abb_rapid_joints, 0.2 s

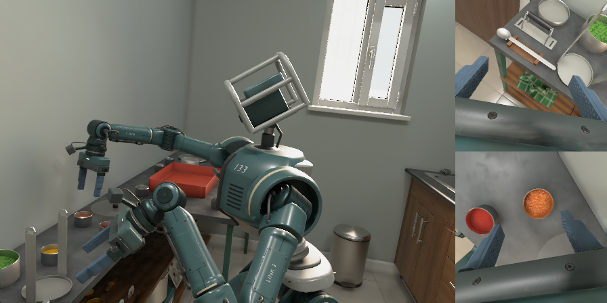R joints 97 48 -87 84 -86 90 -6, 547 -269 131, 13 9 -99, 67 -75 2, 78. L joints 37 43 -20 132 -147 99 41, 492 256 154, 77 3 -64, 3 -100 0, 110. Torso joints 246. Base. Camera 414 975 545, -26 -95 -20, -96 24 10
T_ROB_R: MoveAbsJ [97.0,48.0,-86.7,83.9,-86.4,90.1,-5.6], vmax, fine, tool0;
T_ROB_R: g_MoveTo 78.3;
T_ROB_L: MoveAbsJ [36.8,43.1,-19.6,132.2,-147.4,99.5,41.3], vmax, fine, tool0;
T_ROB_L: g_MoveTo 110.0;
Set_torso [246.4];
Set_base [0.0,0.0,0.0];

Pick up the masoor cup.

T_ROB_R: MoveAbsJ [96.2,42.1,-88.9,75.4,-86.9,94.6,-17.9], vmax, fine, tool0;
Set_base [-0.1,0.0,0.0];
